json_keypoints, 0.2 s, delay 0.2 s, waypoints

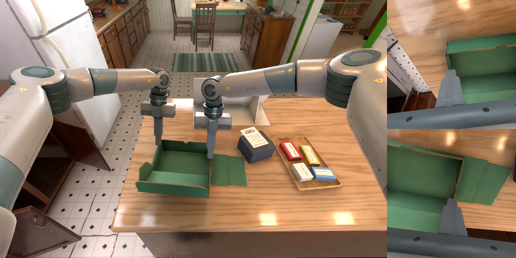R 562 -32 111, -31 0 -95, 1 -100 0, 0. L 619 185 103, -41 5 -91, -3 -100 -4, 0. Base. Camera 141 5 661, 71 5 -70, 7 -100 0
{"right": {"points": [599.5, -31.5, 225.2, 561.8, -21.7, 111.2, 562.0, -41.7, 111.2]}, "left": {"points": [668.0, 179.7, 212.1, 619.1, 175.4, 102.2, 619.7, 195.4, 103.0]}, "base": [0.0, 0.0, 0.000]}

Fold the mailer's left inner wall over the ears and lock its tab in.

{"right": {"points": [598.3, -32.3, 224.8, 561.2, -21.2, 110.8, 561.4, -41.3, 110.5]}, "left": {"points": [665.0, 180.9, 213.0, 615.8, 176.3, 103.1, 616.5, 196.3, 103.9]}, "base": [0.3, 0.3, 0.000]}
